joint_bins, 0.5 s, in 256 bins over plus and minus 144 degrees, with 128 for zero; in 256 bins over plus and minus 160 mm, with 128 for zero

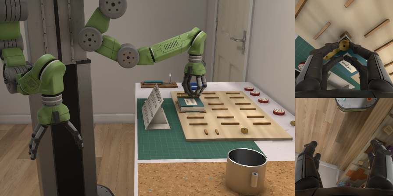R joints -10 -32 66 80 119 149 39, 404 -140 30, 0 0 -100, 0 100 0, 126, tips 18 -74 147, 18 74 147, -18 74 147, -18 -74 147. L joints 69 -36 87 59 125 142 -102, 211 528 61, 0 0 -100, 93 38 0, 18, tips 18 18 147, 18 -17 147, -18 -7 143, -18 7 143. Torso joints 670. Base. Camera 1339 -315 490, -84 45 -31, 47 88 0

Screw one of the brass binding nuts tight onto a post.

128 128 127 128 128 128 128 255 128 128 128 128 128 128 128 128 128 128 128 128 130 127 128 128 129 127 74 8 128 128 128 128 128 128 128 128 128 128 128 128 130 128 128 128
